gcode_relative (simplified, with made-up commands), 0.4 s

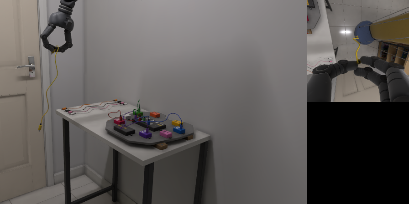R 502 -156 1201, -21 22 -95, -86 43 28, 0, tips 0 -12 159, 15 15 161, -15 0 156. Base. Camera -453 -1096 1335, 88 39 -27, 42 -91 6

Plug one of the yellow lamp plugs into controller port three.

G91 G1 X-17.6 Y-74.7 Z-60.9 A-6.9 B5.7 C-25.6 S0.0
